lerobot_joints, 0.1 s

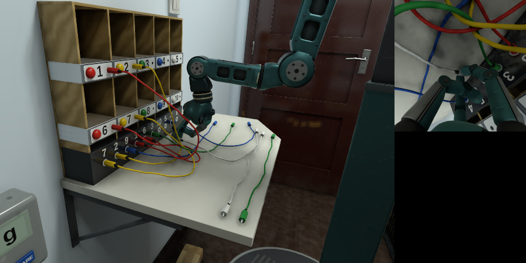R joints -28 2 93 1 -104 8, 408 162 25, 48 17 -86, 81 28 51, 20, tips 0 30 106, 9 5 150, -12 7 151. Torso joints 759. Base. Camera -150 751 353, 60 -72 -35, -76 -65 4
{"j1.pos": -27.5, "j2.pos": 1.5, "j3.pos": 93.3, "j4.pos": 1.4, "j5.pos": -103.8, "j6.pos": 8.3, "grip.pos": 13, "thumb_x.pos": 0.0, "thumb_y.pos": 29.9, "thumb_z.pos": 105.9, "index_x.pos": 9.3, "index_y.pos": 5.3, "index_z.pos": 150.0, "middle_x.pos": -11.8, "middle_y.pos": 6.8, "middle_z.pos": 150.8, "t1.pos": 758.8, "forward.pos": 0.0, "left.pos": 0.0, "turn_left.pos": 0.0}

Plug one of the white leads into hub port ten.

{"j1.pos": -24.8, "j2.pos": -4.4, "j3.pos": 103.0, "j4.pos": 2.4, "j5.pos": -108.3, "j6.pos": 3.3, "grip.pos": 13, "thumb_x.pos": 0.0, "thumb_y.pos": 29.8, "thumb_z.pos": 106.0, "index_x.pos": -11.4, "index_y.pos": -6.5, "index_z.pos": 134.3, "middle_x.pos": 9.3, "middle_y.pos": -5.2, "middle_z.pos": 136.1, "t1.pos": 758.8, "forward.pos": 0.0, "left.pos": 0.0, "turn_left.pos": 0.0}
